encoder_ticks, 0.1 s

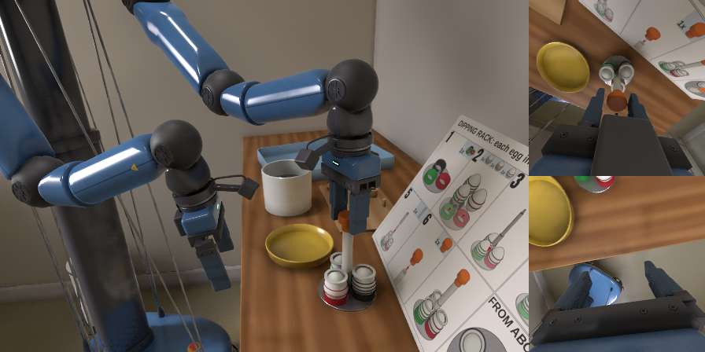R joints -22 18 94 5 -102 160, 533 -13 97, 13 14 -98, 69 -73 -1, 94. L joints -6 47 55 0 -103 70, 686 147 156, 0 0 -100, 90 -44 0, 44. Torso joints 751. Base. Camera 934 -320 463, -63 67 -39, 75 66 -7
1798,2255,3113,2102,891,3868,94,1974,2587,2677,2047,880,2847,44,751,0,0,2048

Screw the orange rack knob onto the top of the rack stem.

1798,2255,3113,2102,891,3868,94,1974,2588,2675,2048,880,3151,44,751,0,0,2048
